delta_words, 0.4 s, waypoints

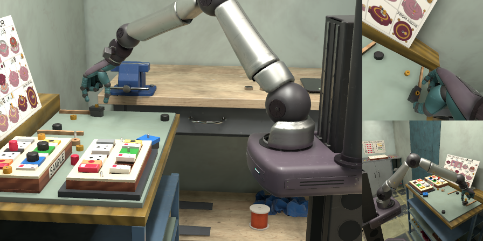R -273 473 1806, 0 100 0, -95 0 31, 33, tips 15 14 124, 15 80 125, 7 44 75, -10 40 66, -22 39 60. Base. Camera 547, 0 29 96, 100 0 0

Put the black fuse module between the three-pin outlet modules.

R down 15 near 2 tipaway 0 open 1t500500500i500500500m500500499l500500500 B500500500
